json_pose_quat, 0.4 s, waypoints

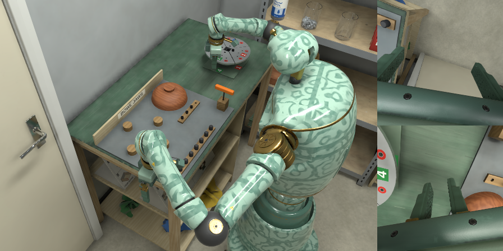R 482 -291 144, 0 -1 -100, -36 93 -1, 25. L 422 420 169, -1 0 -100, -1 100 0, 110. Base. Camera 74 994 1178, 26 -63 -74, -92 -40 2
{"right": {"position": [0.482, -0.291, 0.144], "rotation": [0.001, -0.185, 0.983, -0.004], "gripper": 0.025}, "left": {"position": [0.422, 0.420, 0.169], "rotation": [0.004, 0.005, -1.000, -0.001], "gripper": 0.110}, "base": [0.000, 0.000, 0.000]}

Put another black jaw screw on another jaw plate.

{"right": {"position": [0.494, -0.214, 0.128], "rotation": [-0.002, -0.566, 0.824, -0.003], "gripper": 0.024}, "left": {"rotation": [0.000, 0.000, -1.000, 0.000]}}
